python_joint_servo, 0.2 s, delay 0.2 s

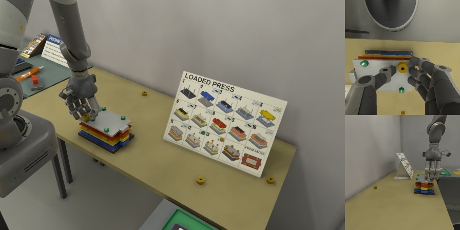R joints -2 31 12 131 -27 20 -54, 453 86 119, 4 0 -100, 13 99 1, 32, tips 0 -28 176, 30 26 178, 0 27 178, -30 26 178. Torso joints 855. Base. Camera -243 -576 794, 75 31 -58, 43 -90 7
arm.servo_j([-0.035, 0.535, 0.203, 2.294, -0.477, 0.346, -0.949])
arm.gripper.move(0.032)
arm.move_thumb(0.000, -0.028, 0.176)
arm.move_index(0.030, 0.026, 0.178)
arm.move_middle(0.000, 0.027, 0.178)
arm.move_ring(-0.030, 0.026, 0.178)
torso.move(0.855)
base.move(0.000, 0.000, 0.000)

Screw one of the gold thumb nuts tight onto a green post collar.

arm.servo_j([0.182, 0.577, 0.440, 2.284, -0.746, 0.412, -1.602])
arm.gripper.move(0.031)
arm.move_thumb(0.000, -0.029, 0.176)
